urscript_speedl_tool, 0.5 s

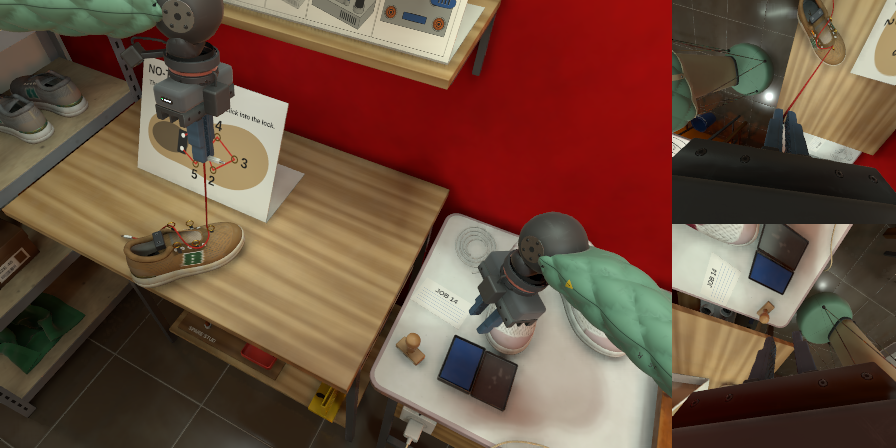R 242 732 371, -26 97 -5, 21 0 -98, 24. L -202 488 524, -9 98 -18, 43 20 88, 6. Base. Camera 928, -1 79 62, 100 1 0

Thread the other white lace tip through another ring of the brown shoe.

speedl(in_tool([-0.001, 0.001, 0.000, 0.00, 0.00, 0.00]), a=5) # right
rq_move(198) # right
speedl(in_tool([-0.045, -0.004, -0.003, -0.04, -0.01, 0.01]), a=5) # left
rq_move(241) # left
set_base([0.000, 0.000, 0.000])
